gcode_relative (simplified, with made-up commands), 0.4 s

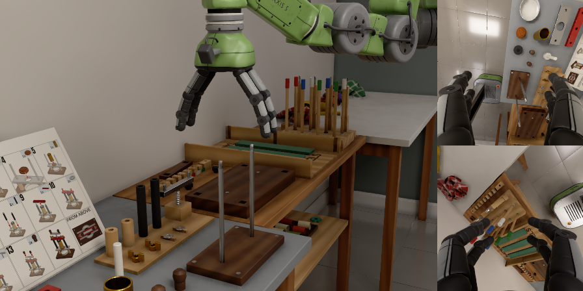R 323 -546 1109, 27 -6 -96, -77 58 -25, 64, tips 18 -42 147, 18 39 146, -18 39 146, -18 -39 146. L 253 667 1108, 0 0 -100, 99 11 0, 126, tips 18 74 147, 18 -74 147, -18 -74 147, -18 74 147. Base. Camera -150 1404 1301, 48 -84 -26, -87 -49 -2

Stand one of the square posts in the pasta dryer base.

T1 G91 G1 X29.0 Y-11.8 Z5.9 A1.2 B2.8 C10.3 S60.4
T1 M100 (thumb) 0.0 3.6 -0.3
T1 M100 (index) 0.0 -4.8 0.4
T1 M100 (middle) 0.0 -4.8 0.4
T1 M100 (ring) 0.0 4.8 0.4
